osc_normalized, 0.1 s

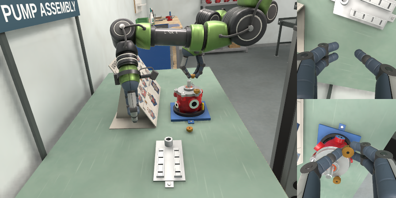R 347 15 997, 1 0 -100, -85 -53 0, 13, tips 0 -15 145, 12 15 147, -12 15 146. L 496 398 1002, 0 0 -100, -36 93 0, 30, tips 0 24 145, 12 -23 147, -12 -23 146. Base. Camera 280 959 1319, 26 -87 -41, -97 -24 -9

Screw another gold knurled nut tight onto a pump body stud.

[-0.002, 0.007, 0.003, 0.000, 0.000, 0.000, 1.00, 0.000, 0.000, 0.000, 0.000, 0.000, 0.000, 0.000, 0.000, 0.000, 0.000, 0.000, 0.000, 0.000, 0.000, 0.000, 0.52, 0.000, 0.000, 0.000, 0.000, 0.000, 0.000, 0.000, 0.000, 0.000, 0.000, 0.000, 0.000]
